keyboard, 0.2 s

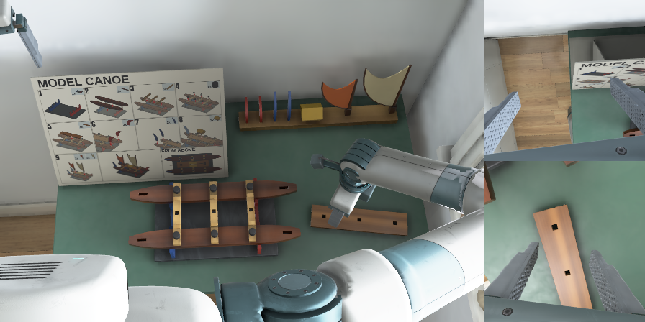R 234 1296 471, -1 100 0, 48 1 88, 72. L -479 1002 671, 0 100 0, 99 0 15, 128. Base. Camera 1362, 0 91 41, 100 0 0

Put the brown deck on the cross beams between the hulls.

R> d40 f14 s7 q10
